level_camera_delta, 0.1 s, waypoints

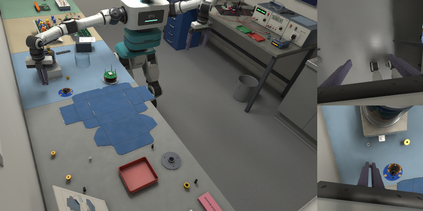R -569 890 1076, 0 100 0, 97 0 26, 9. L 330 713 1374, 0 100 0, -86 0 -51, 128. Base. Camera 948, 8 68 73, 99 -11 0

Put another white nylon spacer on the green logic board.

R536449518500499500491 L501500501 B500500500
